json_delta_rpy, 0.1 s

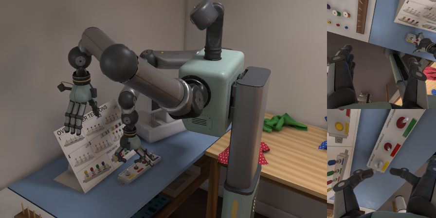R 390 52 82, 1 0 -100, -94 -33 -1, 34, tips 0 -27 129, 23 103 129, 0 25 131, -23 102 129. L 410 341 427, 0 0 -100, 0 -100 0, 126, tips 0 76 145, 23 -74 147, 0 -74 147, -23 -74 147. Base. Camera -312 1330 1047, 35 -83 -43, -92 -40 2

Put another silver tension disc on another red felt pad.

{"right": {"position": {"x": -5.6, "y": -25.6, "z": 5.9}}}
